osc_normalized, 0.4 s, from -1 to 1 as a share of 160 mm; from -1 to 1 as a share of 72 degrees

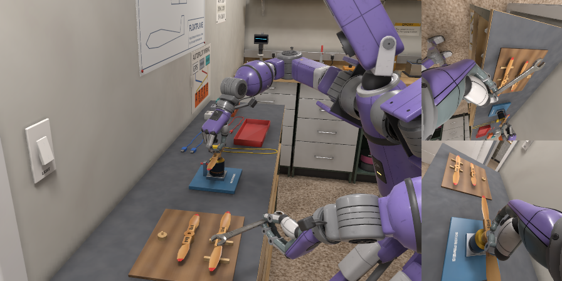R 463 -251 105, 0 0 -100, 74 67 0, 2, tips 18 34 106, 20 57 108, 7 44 63, -10 43 56. L 420 244 149, 43 -90 0, 0 0 100, 0, tips 16 -40 124, 24 -54 125, 6 -53 124, -10 -38 58. Base. Camera 623 916 583, -11 -93 -35, -99 12 1

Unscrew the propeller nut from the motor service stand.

[0.001, 0.014, 0.003, 0.000, -0.003, 0.557, 1.00, 0.000, 0.000, 0.000, 0.000, 0.000, 0.000, 0.000, 0.006, 0.000, 0.000, 0.000, 0.000, 0.000, 0.000, 0.000, 0.000, 0.000, 0.000, 1.00, 0.000, 0.000, 0.000, 0.000, 0.000, 0.000, 0.000, 0.000, 0.000, 0.000, 0.000, 0.000, 0.000, 0.000, 0.000]
